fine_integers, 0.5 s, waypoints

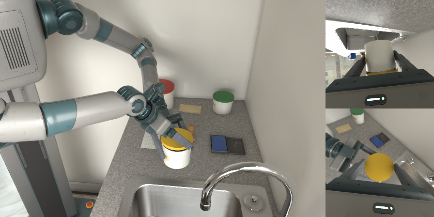R 530 390 194, 4 64 -77, 100 -7 0, 110. L 532 388 130, 88 -25 -41, 28 96 0, 99. Camera 1052 -80 748, -67 52 -53, 62 78 -1
52962,39030,19433,-18854,-17599,-6864,10967,53237,38778,13034,2805,19757,-1766,9950

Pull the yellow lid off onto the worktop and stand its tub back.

52986,39005,22278,-18855,-17592,-6847,9986,53469,39981,13087,2423,19812,-1501,8958
